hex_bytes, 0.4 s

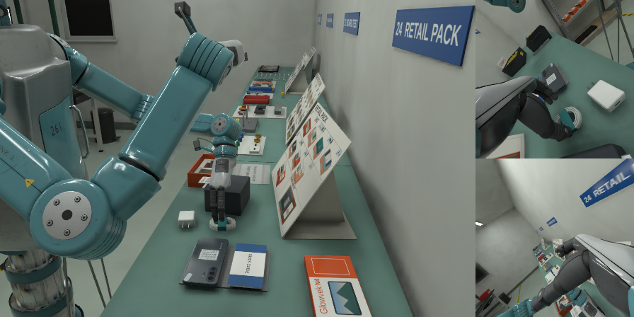R -63 77 775, -52 16 84, 85 -4 53, 96, tips 15 -12 123, 21 106 124, 4 106 125. L -53 481 853, 0 100 0, 4 0 100, 63, tips 15 -8 125, 21 -86 126, 4 -86 125. Base. Camera 537, 0 37 93, 100 1 0

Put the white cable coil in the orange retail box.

8008008008008008000008008008008008008008008008007F98259278037DB7FD57E800800800800800800800800800800800800
